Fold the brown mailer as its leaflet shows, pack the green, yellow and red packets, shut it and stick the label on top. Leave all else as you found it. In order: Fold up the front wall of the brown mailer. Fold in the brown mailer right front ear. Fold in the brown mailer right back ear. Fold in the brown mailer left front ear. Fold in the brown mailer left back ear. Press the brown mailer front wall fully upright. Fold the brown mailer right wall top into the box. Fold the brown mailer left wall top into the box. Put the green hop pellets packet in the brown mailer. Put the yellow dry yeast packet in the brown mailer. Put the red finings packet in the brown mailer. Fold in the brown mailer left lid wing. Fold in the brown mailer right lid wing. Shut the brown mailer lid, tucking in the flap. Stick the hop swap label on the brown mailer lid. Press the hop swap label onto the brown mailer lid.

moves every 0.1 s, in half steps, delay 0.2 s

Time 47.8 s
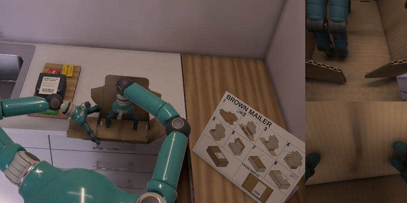C544 R494829553499600501401499512099t500441645i512558647m488557647e547773499 L475826545587550498497503400126t500596632i512404633m488406634e356794517

Ri500503500 Lt500499500
L503506499t500498501i500501500m500505503
Rm500502500 L502506501497502501500m500512509
Rt500502501 Lt500501500i500499500m500512509
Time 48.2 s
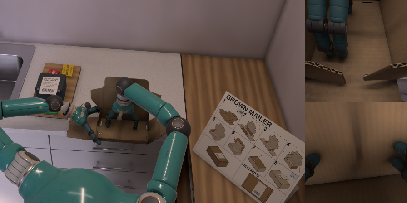C544 R494829553499600501401499512099t500441645i512558647m488557647e547773499 L475826545587549499497503400126t500595632i512406633m488407634e355793517

L502506501m500513508
L502506501498502499500t500496502i500505503m500504501
L500506500t500494504i500508505m500503501
Rm500502500 L500506500i500508505m500501500
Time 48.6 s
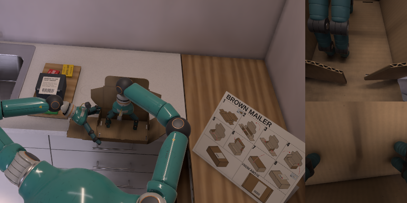C544 R494829553499600501401499512099t500441645i512558647m488557647e547773499 L475827546587549498497502400126t500594632i512406633m488415640e355794517

L499506502496502499500t500498502m500502501
Rm500503500 L499506502t500499500m500503501
L499508502
L499508504497502501500t500499501i500506504m500503502
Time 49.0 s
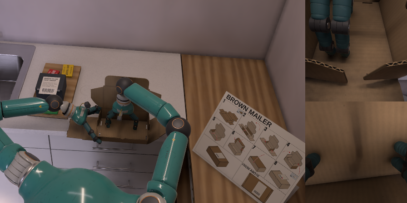C544 R494829553499600501401499512099t500441645i512558647m488557647e547773499 L475827546588548497496502400126t500592634i512408635m488416640e355795517

Lt500498502i500504503m500504503
L499506502498502499500m500503502
Rt500501502i500502500 L499506502i500504502
L499506504
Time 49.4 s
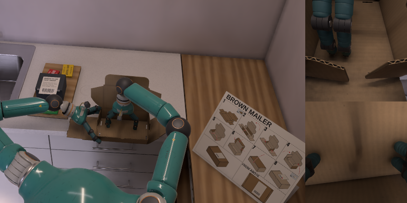C544 R494829553499600501401499512100t500441645i512558647m488557647e547772499 L475827547588548496495501400126t500591635i512409635m488417641e355796517

L499504504498500499500t500496502i500506503m500504502
Rt500501501 L499504504t500496503i500506504m500505503
Rt500501500m500503499 L499504502498502499500t500495503
Li500506503m500505502
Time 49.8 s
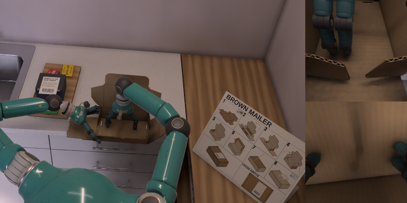C544 R494829553500600501401500512100t500441646i512558647m488558647e546772499 L474827547588547496495501400126t500589636i512411637m488419642e355796517

Lt500494503i500508504m500507503
Ri500503500m500501500 Lt500494503i500508504m500508503
Rm500499500 Lt500494503i500507504
Lt500495503i500507504m500508503
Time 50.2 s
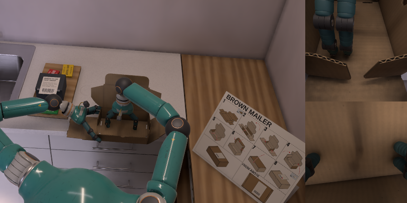C544 R494829553500600501401500512101t500441646i512558646m488560646e546772499 L474827547588547495494501400126t500585638i512414638m488421643e355797517

Rm500498501 Lt500495503i500507504m500508504
Rt500502500i500503501 Lt500495503i500508504m500509504
Rm500498501 Lt500490505i500511506m500513506
Li500511506m500514506
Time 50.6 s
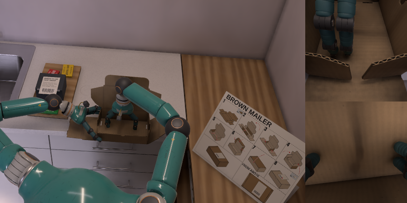C544 R494829553500600501401500512101t500440646i512558646m488560646e546772499 L474827547588547495494501400126t500582640i512417640m488423644e355797517

Rm500497501 Lt500489505i500511506m500516506
Lt500489505i500510505m500517506
Rt500503501i500504501m500497501 Lt500484506i500513506m500522505
Lt500483506i500515506m500524504
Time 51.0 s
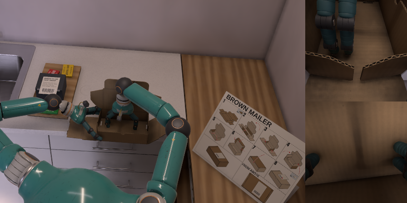C544 R494829553499600501401499512101t500440645i512557646m488559646e547773499 L474827548588547496494501400126t500576644i512424644m488427647e355796517

Rm500496501 Lt500482506m500525504
Lt500481506i500516505
Lt500480507i500516506m500525505
Lt500479507i500516506m500526505
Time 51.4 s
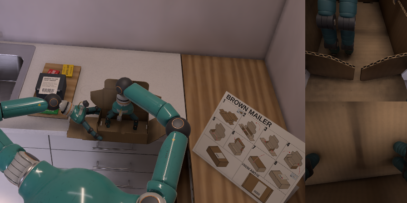C544 R494829553499600501401499512101t500440645i512557647m488559647e547773499 L474827548588546495494501400126t500576644i512425645m488429646e355797517

Rt500504501i500505500m500496500 Lt500478507i500516506m500528505
Rt500504502 Lt500477507i500518506
Rm500496500 Lt500476507m500530505
Rt500504502 Lt500475507i500519506m500531505
Rt500509500i500495500m500492500
Rt500513500i500489500m500487500 Lt500473507i500520506m500533505
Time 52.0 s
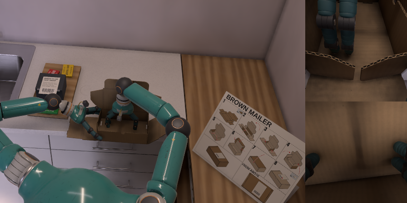C544 R494829553500600501401499512100t500440646i512557647m488557646e547772499 L474827548588546495494501400126t500577644i512425645m488429646e355797517

Ri500488500
Ri500486501m500486501 Li500518506
Rt500514501i500485501m500485501 Lt500474507m500534505
Ri500485501m500485501 Li500517506
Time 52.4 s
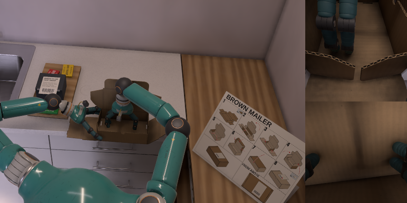C544 R493829553499600501401499512095t500441645i512554645m488553646e547773499 L474827548588546495494501400126t500576644i512426645m488429646e355797517

Rt500512501i500486501m500486501 Lt500475507
Rt500512501i500486501m500487501
Rt500512501m500494501
Rt500511501i500494501m500494501
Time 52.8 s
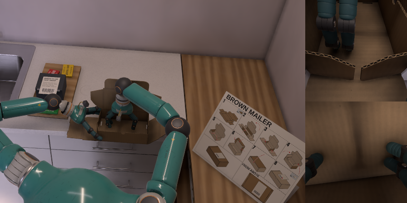C544 R493829552499600501401499512079t500448645i512545646m488544646e547772499 L474827547589546495494501400126t500576644i512425645m488429646e355797517

Rt500511501i500494501m500495501
Rt500511500 Lt500476507i500516506
Rt500505500m500495500
Rt500505500
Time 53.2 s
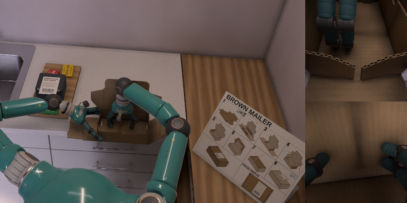C544 R493829552499600501401499512068t500455645i512541646m488541646e547772499 L474827547589546495494501400126t500577644i512425645m488429646e355797517

Rt500505500
Li500516505m500535505
Rm500497501
Ri500499501
Rt500508500i500494500m500494500
Rt500519498i500486499m500486499 Lt500476507i500514505m500536505
Rt500529494i500478497m500479497
Rt500530493i500477496m500478496
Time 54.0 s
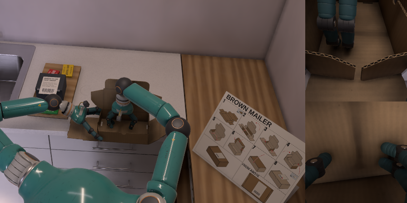C544 R493829552499600501401499512064t500458645i512540646m488538646e547772499 L474827547589546495494501400126t500577644i512426645m488429647e355797517

R507518498501498498500i500482497m500484497
R517478489506496496500t500487505i500503503m500506503e519476490
R516438485515494495500t500477507i500514505m500518505e527454480 Lt500477507i500513505m500537505
R511420489518494498500i500515503m500516503e524446477
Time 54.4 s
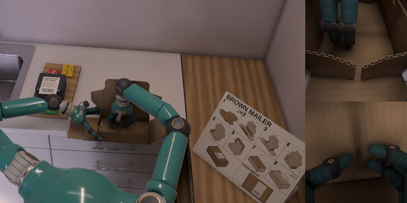C544 R494829552500600503401499510021t500484640i512522644m488521644e549771498 L474827547589546495494501400126t500578644i512426646m488430647e355797517

R506454496t500490501i500507500e511470487
Rm500501500 Lt500476507i500512504
hold
L500500500500500500500
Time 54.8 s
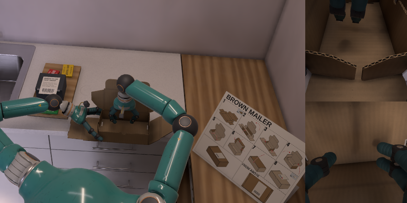C544 R495818550500599511400500507056t500463646i512536646m488536647e552764495 L474827547589546495494501400126t500578643i512426646m488431647e355797517

hold
hold
L499502502i500510503
hold
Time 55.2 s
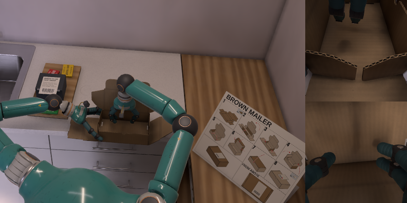C544 R495818550500599510400500507056t500463645i512536646m488536647e552764495 L475827547589546495494501400126t500579643i512428646m488431647e355797517

R501498498 L500502500
R501482496504498500500 L500504496497500501500
R508462495511496500500 L498506493497500503500
R528446506515496499500 Lt500474508i500508503m500536504
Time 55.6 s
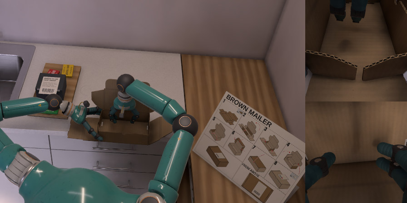C544 R496816550500599512400500507056t500463645i512536646m488536647e552763495 L475827547589546495494501400126t500579643i512428646m488432647e355797517

R545440521515494499500
R548450543513494499500
R539462561513494499500
R522486574e470498512
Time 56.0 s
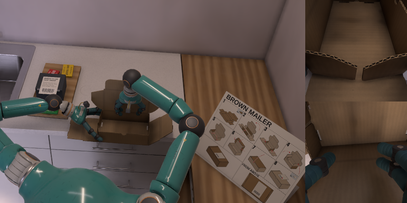C544 R504804555500597523400500503056t500463645i512536646m488536647e557759491 L474827547588547495494501400126t500579643i512428646m488431647e355796517

R512502571m500500499e458506521
R520492520
R533478463 L500508496
R540468432m500498500 Li500508503
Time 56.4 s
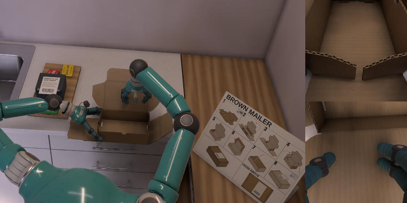C544 R508801566500597525400500500057t500463645i512536646m488537646e553759493 L474826547588547495495500400126t500579643i512427646m488431647e355796517

R542470428499504502500
R550488440498512510500
R561508457497522520500e575508449
R569518464495528524500
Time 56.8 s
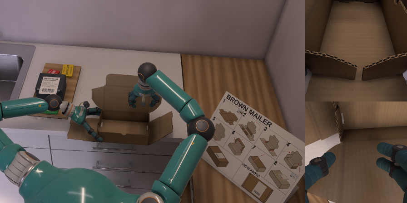C544 R517796552498596526400497505056t500463645i512536646m488536646e568757483 L474827547588547496494501400126t500579643i512427646m488431647e355796517

R569518464495528524500
R569518464495526524500
R569520464495526524500 Lt500473508i500507503
R569520464497528525500
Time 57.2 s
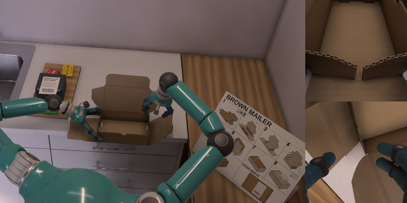C544 R532800544486596525405479525056t500463645i512536646m488536646e584761470 L474827547588547495494501400126t500579643i512427646m488431647e355796517

R569520464497528525500e551516425
R568522468497526525500
R565526473495526524500
R566534484495526524500
